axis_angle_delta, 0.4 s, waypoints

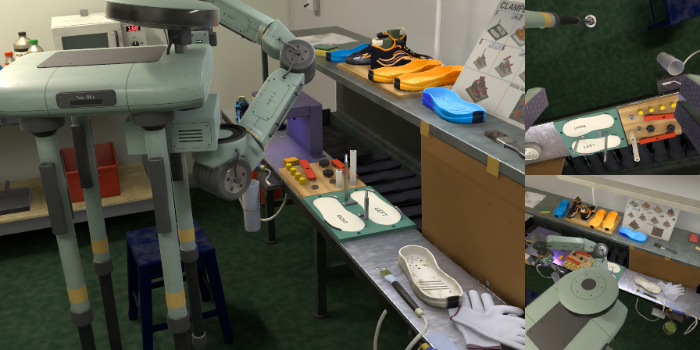R 167 386 417, 0 0 -100, 0 100 0, 120. Base. Camera 327 -1422 859, 0 92 -38, 100 -2 -5

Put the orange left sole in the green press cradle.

position: 0.0 0.1 0.0; rotation: -0.98 -0.20 -0.07 0.1
base: -0.5 6.5 1.5
